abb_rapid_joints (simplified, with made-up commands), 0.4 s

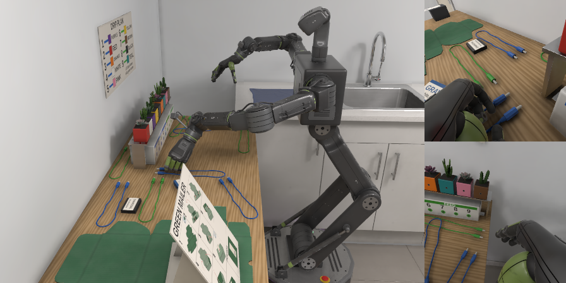R joints -3 99 14 127 -97 55 -111, 430 -299 198, 11 41 -91, 96 -27 0, 96, tips 15 -12 123, 21 106 124, 4 106 125, -13 107 122, -28 104 102. L joints 85 42 -103 84 43 -76 137, 629 316 12, 40 -12 -91, -28 -96 0, 9, tips 17 -30 106, 18 -64 107, 6 -43 74, -10 -40 66, -22 -39 59. Torso joints 434. Base. Camera 376 1712 764, 5 -91 -41, -100 -6 -1
T_ROB_R: MoveAbsJ [-2.8,99.1,14.4,127.2,-97.0,54.6,-110.7], v10, fine, tool0;
T_ROB_R: g_MoveTo 96.0;
T_ROB_R: Set_thumb [14.9,-12.1,123.0];
T_ROB_R: Set_index [21.1,105.7,124.2];
T_ROB_R: Set_middle [3.9,106.3,125.3];
T_ROB_R: Set_ring [-12.5,106.7,121.6];
T_ROB_R: Set_little [-28.1,104.4,102.2];
T_ROB_L: MoveAbsJ [85.2,42.3,-102.9,84.3,42.9,-76.3,137.2], v10, fine, tool0;
T_ROB_L: g_MoveTo 8.8;
T_ROB_L: Set_thumb [17.2,-29.9,106.3];
T_ROB_L: Set_index [17.9,-64.0,107.2];
T_ROB_L: Set_middle [6.3,-43.4,74.4];
T_ROB_L: Set_ring [-10.1,-40.3,65.8];
T_ROB_L: Set_little [-21.5,-39.2,59.5];
Set_torso [434.2];
Set_base [0.0,0.0,0.0];

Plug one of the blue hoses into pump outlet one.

T_ROB_R: MoveAbsJ [-3.1,99.3,14.5,127.1,-96.9,54.3,-110.6], v10, fine, tool0;
T_ROB_R: Set_thumb [14.9,-12.0,123.1];
T_ROB_R: Set_index [21.1,105.6,124.2];
T_ROB_L: MoveAbsJ [83.0,40.5,-102.8,80.5,41.9,-74.0,137.1], v50, fine, tool0;
T_ROB_L: g_MoveTo 9.1;
T_ROB_L: Set_thumb [17.3,-29.8,105.8];
T_ROB_L: Set_index [17.8,-64.1,107.3];
T_ROB_L: Set_middle [6.2,-43.4,74.6];
T_ROB_L: Set_ring [-10.0,-40.4,66.1];
T_ROB_L: Set_little [-20.9,-39.0,59.1];
Set_base [0.1,-0.1,0.0];
